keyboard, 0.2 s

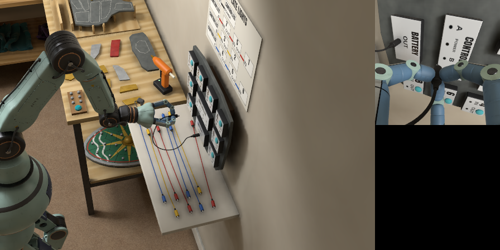R 25 1368 1285, 95 22 22, 28 -91 -31, 8, tips 0 -12 131, 10 6 132, -10 6 131. Base. Camera 2425, 4 74 67, 100 -5 0

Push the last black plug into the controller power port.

> d29 w9 i6 e2 l4 x8
